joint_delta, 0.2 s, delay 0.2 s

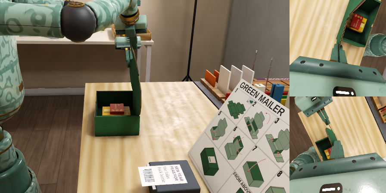R joints 94 15 -79 79 109 -84 12, 565 40 298, 22 44 -87, 96 -27 11, 0. L joints 82 39 -80 77 124 -83 -30, 570 172 183, 6 -46 -88, -100 -7 -3, 2. Torso joints 358. Base. Camera 390 -1024 542, 19 90 -39, 98 -19 4

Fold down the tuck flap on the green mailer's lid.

R511517448592483504579501 L514498479493515504498498 T498 B500500500
